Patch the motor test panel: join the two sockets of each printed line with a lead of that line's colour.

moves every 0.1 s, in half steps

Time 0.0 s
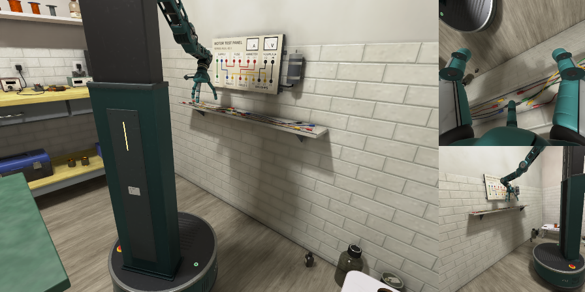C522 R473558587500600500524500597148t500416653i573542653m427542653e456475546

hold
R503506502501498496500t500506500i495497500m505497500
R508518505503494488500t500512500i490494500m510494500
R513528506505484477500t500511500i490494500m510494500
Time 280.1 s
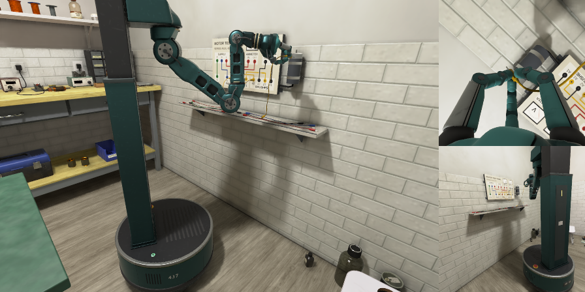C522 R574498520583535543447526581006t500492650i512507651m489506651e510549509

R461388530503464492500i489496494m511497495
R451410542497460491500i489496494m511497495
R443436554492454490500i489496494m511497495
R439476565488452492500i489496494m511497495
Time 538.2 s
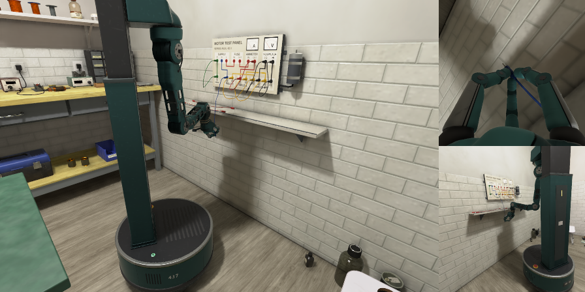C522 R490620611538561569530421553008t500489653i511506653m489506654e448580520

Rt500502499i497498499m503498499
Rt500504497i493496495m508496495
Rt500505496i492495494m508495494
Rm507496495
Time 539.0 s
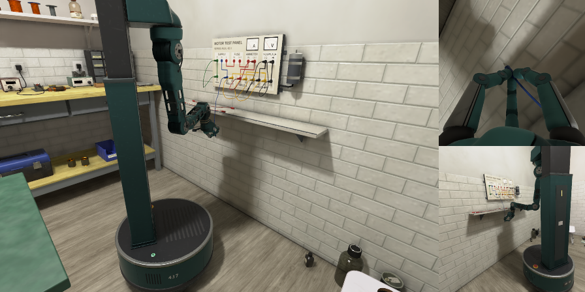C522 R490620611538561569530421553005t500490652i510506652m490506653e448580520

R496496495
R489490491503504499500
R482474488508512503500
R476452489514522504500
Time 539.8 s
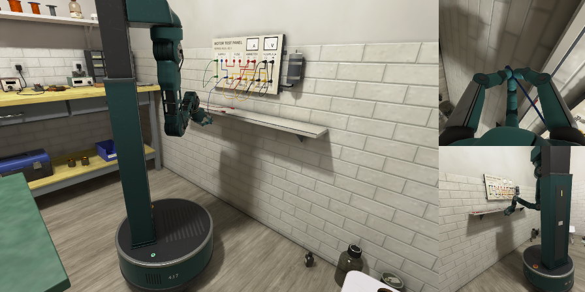C522 R482595606561548563552416514005t500490653i510506652m490506653e444581514

R477382492545558520500
R479384496546558521500
R483384501547558519500
R488384504549558520500
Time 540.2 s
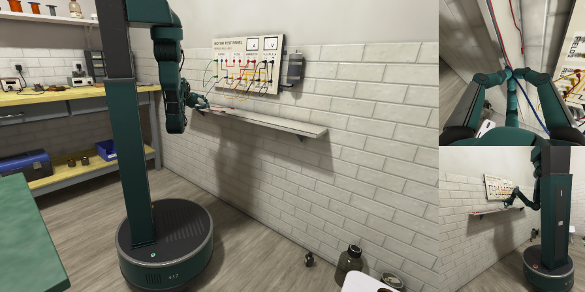C522 R478572605577540550559426469005t500490653i510506652m490506653e443580522

R493386507551556521500
R496386509552556522500
R500388507552554522500
R502388504554552523500
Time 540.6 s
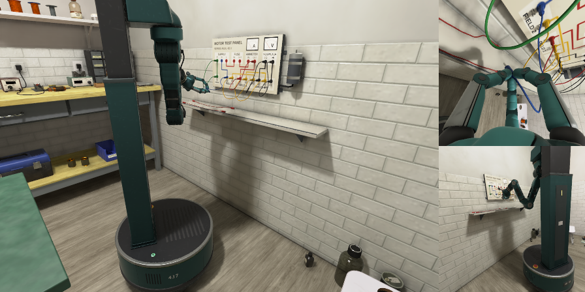C522 R478545606587539529544461419005t500490653i510506652m490506653e439575541

R505390503556548524500
R507392507559546527500
R512396518561542528500
R518402531561536528500
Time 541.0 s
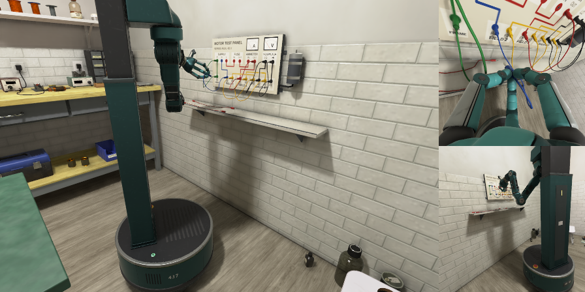C522 R479522608586548519517508402005t500490653i510506652m490506653e435562562

R523408549564532527500
R525418564564528527500
R528432578560524525500
R529448583555518522500
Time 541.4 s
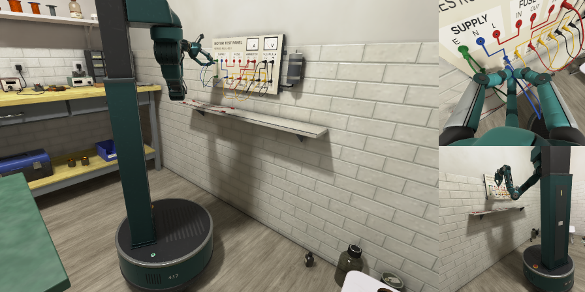C522 R485506623580555525491551414005t500490653i510506652m490506653e438548576

R530470575544512517500
R530490560531506511500
R526504541517502506500
R519508522508500503500
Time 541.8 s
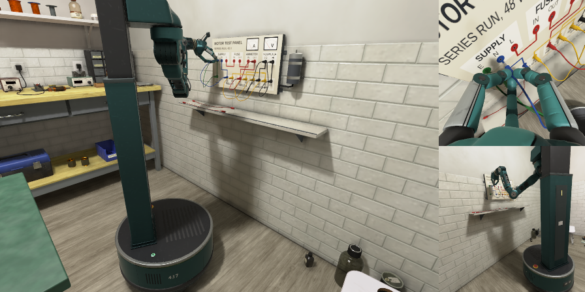C522 R491504635577556532483566427005t500490653i510506652m490506653e443545579

R510506507
hold
R500502500
hold
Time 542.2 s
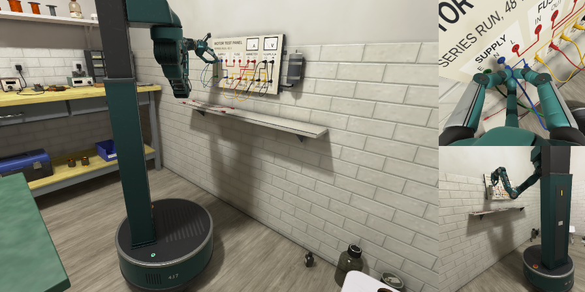C522 R491504635577555532483566427005t500490653i510506652m490506653e444545579

hold
hold
hold
hold
R504496501502494501500
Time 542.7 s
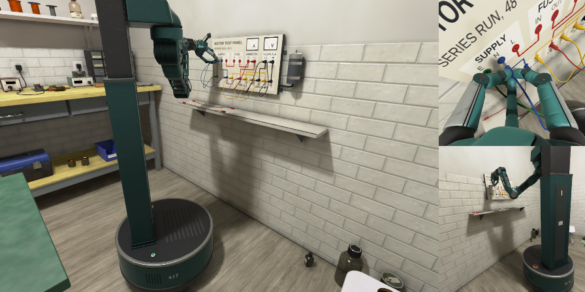C522 R491504635576555533483566427005t500490652i510506652m490506653e444545579

R507494504502490501500
R508496505
R507500504
R505502503
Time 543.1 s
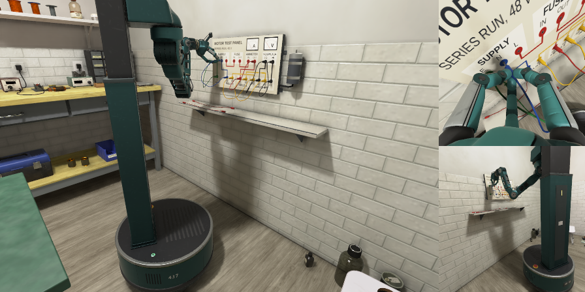C522 R493504636575556536486567427005t500490652i510506652m490506653e446545579

R504502505
hold
hold
hold
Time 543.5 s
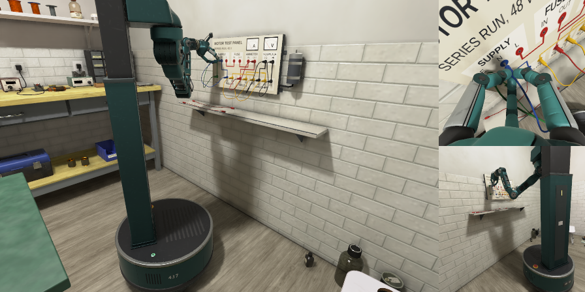C522 R493504637575556536486567427005t500490652i510506652m490506653e446545579

hold
R505500503
R509500508
R511500509
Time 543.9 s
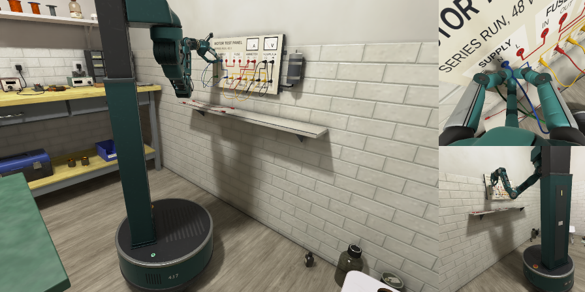C522 R494504637575556536486567427005t500491652i510506652m490506653e447545579

R514502512
R517504514
R517506514
R519506515
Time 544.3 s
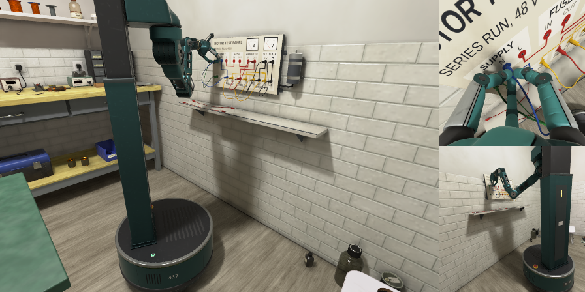C522 R495504639575556536486567427005t500492652i510506652m490506653e448544579

R519508515
R519508515
hold
hold
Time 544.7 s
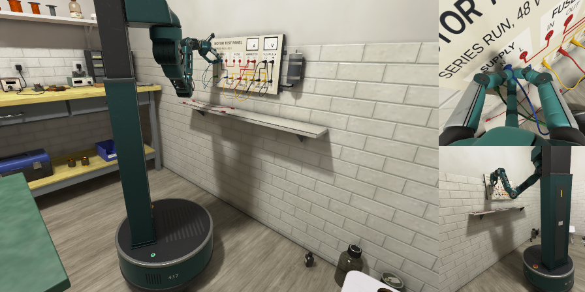C522 R496504639575556536486567427005t500492652i511506652m489506653e449544579

hold
hold
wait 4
R507502504
R503500499t500503498i492495497
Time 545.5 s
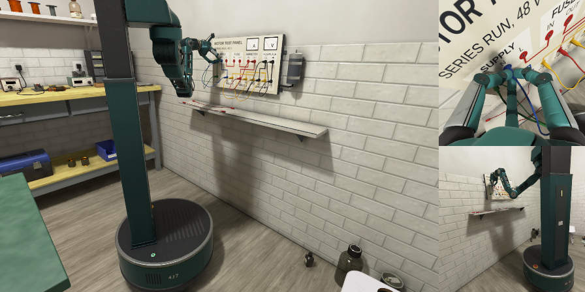C522 R496504639575556536486567427005t500492652i510506652m489506653e449544579

R500500500t500500499i495497498m505497497
R500498500t500494500i501501500m499501499
Rt500491501i506503500m495503500
R500498500t500491501i506504500m494503500
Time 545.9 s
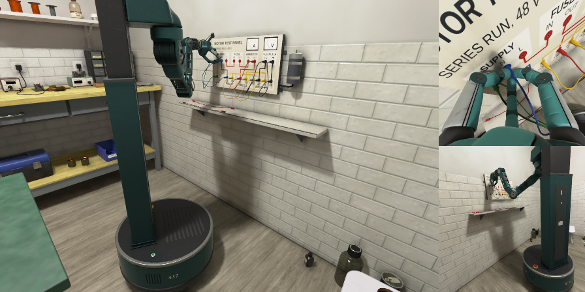C522 R496504639575556536486566427009t500488652i511506652m488507653e448544579

R498498499m495503500
R496494499t500498500m497502500
R492492497m499500500
R488490497
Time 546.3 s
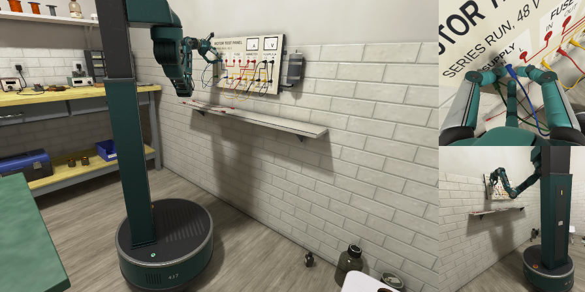C522 R495503639575556536486567427021t500481653i517510652m483510652e448544580

R484490495500498500500
R479488496500496500500
R463484502503488499500
R443480511504480501500
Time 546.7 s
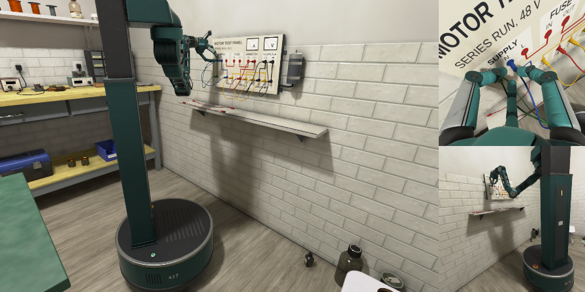C522 R490500639573555540489567427021t500481652i517510652m484509652e445543581

R423488524505466503500
R409504536505454503500
R411532545502448504500
R416560548499446504500
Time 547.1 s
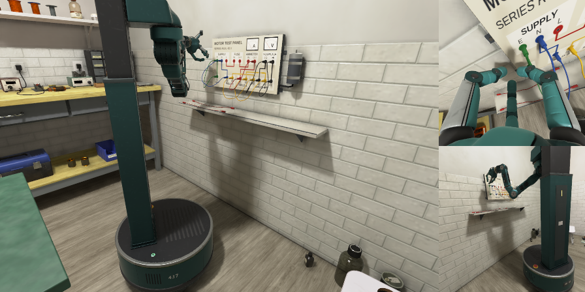C522 R474500645560554559507569428021t500481652i517510652m484509652e441545579

R422580547498444506500
R424592543498444506500
R426598540499444509500
R430602538500444512500
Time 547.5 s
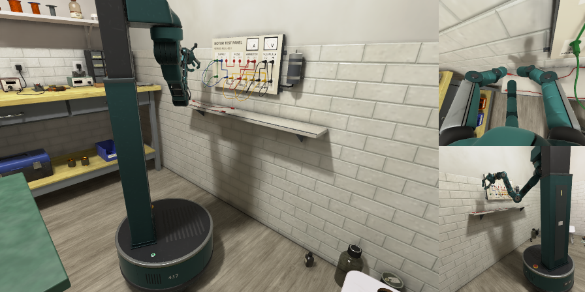C522 R453520656526557578535569437021t500481653i517510652m484509652e444557569

R439610532499448516500
R445616526499452521500
R448618521499454523500
R448618521496456524500
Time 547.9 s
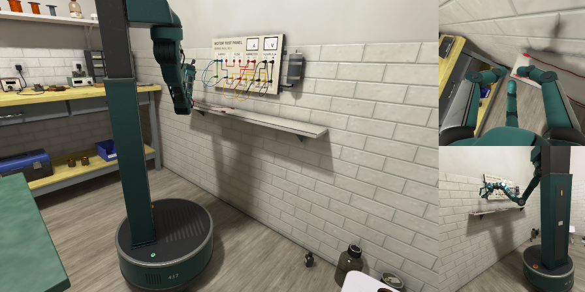C522 R441540662494559580545573449021t500481653i517510652m484509652e448566558

R456614527491458525500
R470610535484458525500
R494590539480462520500
R515570536480466516500
